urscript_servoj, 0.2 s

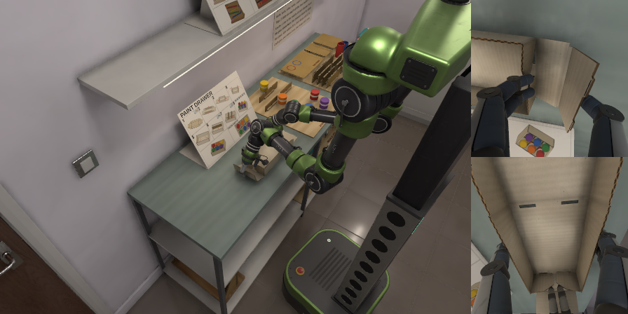R joints -28 7 80 -7 -45 -155, 523 29 907, -1 17 -99, -99 -17 -2, 126, tips 0 -74 147, 12 75 146, -12 77 145. L joints -9 2 88 -34 -95 -69, 490 206 909, 15 -9 -98, -16 98 -12, 52, tips 0 38 145, 12 -33 146, -12 -30 146. Torso joints 806. Base. Camera -199 918 2062, 50 -46 -74, -69 -72 -2
servoj([-0.4871, 0.1266, 1.3921, -0.1161, -0.7905, -2.7092]) # right
rq_move(0) # right
set_thumb([0.000, -0.074, 0.147]) # right
set_index([0.012, 0.075, 0.146]) # right
set_middle([-0.012, 0.077, 0.145]) # right
servoj([-0.1645, 0.0334, 1.5385, -0.5900, -1.6514, -1.2103]) # left
rq_move(149) # left
set_thumb([0.000, 0.038, 0.145]) # left
set_index([0.012, -0.033, 0.146]) # left
set_middle([-0.012, -0.030, 0.146]) # left
set_torso([0.806])
set_base([0.000, 0.000, 0.0000])

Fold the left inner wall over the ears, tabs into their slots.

servoj([-0.4870, 0.1329, 1.3677, -0.1079, -0.7892, -2.7122]) # right
rq_move(16) # right
set_thumb([0.000, -0.065, 0.150]) # right
set_index([0.012, 0.065, 0.150]) # right
servoj([-0.0933, 0.0381, 1.5986, -0.4326, -1.6703, -1.3165]) # left
rq_move(135) # left
set_index([0.012, -0.039, 0.147]) # left
set_middle([-0.012, -0.040, 0.147]) # left
set_base([0.000, 0.000, -0.0002])
